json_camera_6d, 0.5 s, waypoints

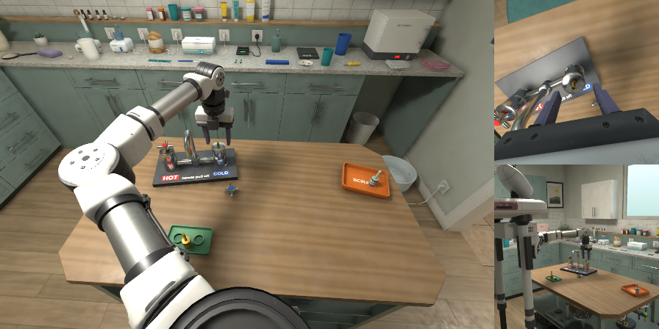R -99 -82 743, 0 69 72, 100 6 -6, 60. Base. Head -4 46. Camera 1460, 0 -70 -72
{"arm": {"position": [-0.099, -0.082, 0.743], "rotation": [0.089, -0.720, 0.688, 0.996, 0.062, -0.064], "gripper": 0.060}, "base": [0.000, 0.000, 0.000], "head": [-0.078, 0.798]}

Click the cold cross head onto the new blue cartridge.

{"arm": {"position": [-0.064, 0.021, 0.715], "rotation": [-0.484, -0.627, 0.610, 0.875, -0.353, 0.331], "gripper": 0.052}, "base": [0.000, 0.000, 0.000], "head": [-0.078, 0.798]}
